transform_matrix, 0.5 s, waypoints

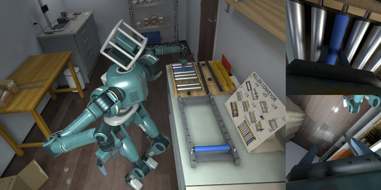R 278 -420 202, 0 0 -100, 0 100 0, 110. L 51 713 36, 0 1 -100, 58 -81 -1, 31. Base. Camera 770 -695 972, -53 59 -61, 79 60 -12
right matrix: -1.000 0.000 0.000 0.278 0.000 1.000 0.000 -0.420 0.000 0.000 -1.000 0.202; gripper: 0.110
left matrix: 0.812 0.584 0.004 0.051 0.584 -0.811 0.012 0.713 0.010 -0.007 -1.000 0.036; gripper: 0.031
base: 0.000 0.000 0.000

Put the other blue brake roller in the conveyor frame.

right matrix: -1.000 0.000 0.000 0.278 0.000 1.000 0.000 -0.419 0.000 0.000 -1.000 0.202
left matrix: 0.812 0.584 0.004 0.052 0.584 -0.812 0.011 0.713 0.010 -0.007 -1.000 0.063; gripper: 0.000
